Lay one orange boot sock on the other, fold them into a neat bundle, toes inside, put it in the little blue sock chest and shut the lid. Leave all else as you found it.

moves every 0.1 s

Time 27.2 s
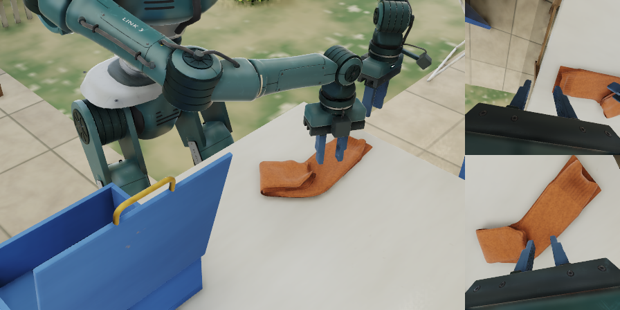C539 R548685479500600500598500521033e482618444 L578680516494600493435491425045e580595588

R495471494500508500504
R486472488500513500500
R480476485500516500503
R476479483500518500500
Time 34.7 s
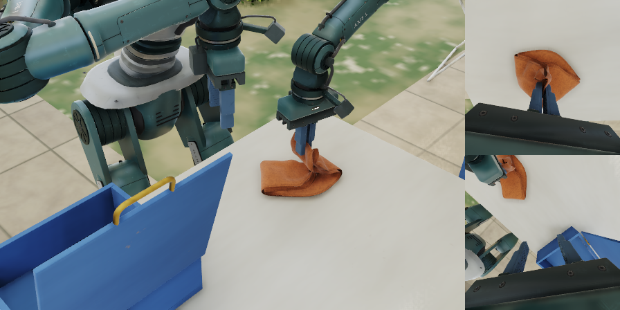C539 R494633440500600500528500404057e427591407 L533679473500600501412500453005e581594525

L479518489499503501510
L482516491500501500504
L484515492500501500511
L487512493
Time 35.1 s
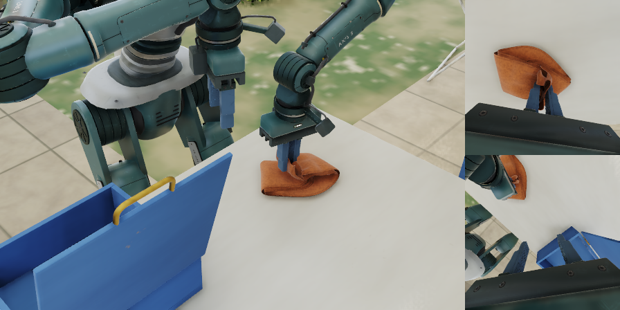C539 R494633440500600500528500404057e427591407 L526686470499600501411500455016e577599517

L490508495500500500518
L492504495
L493502496
L491501495
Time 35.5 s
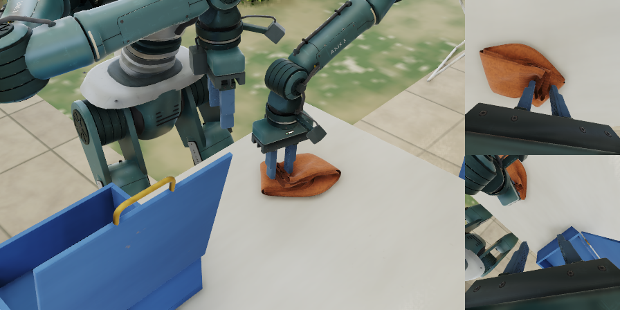C539 R494633440500600500528500404057e427591407 L522688468500600501411500454030e574601514

L488501494e493498489
L484501491
L481500489
L480497489
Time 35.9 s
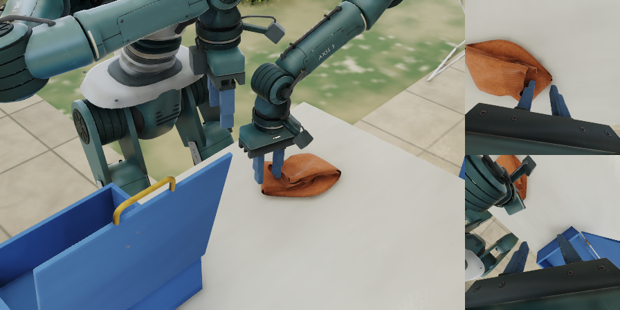C539 R494633440500600500528500404057e427591407 L515688464500600501411500454030e570602508

L482492490
L489484494
L498476498
L511472504
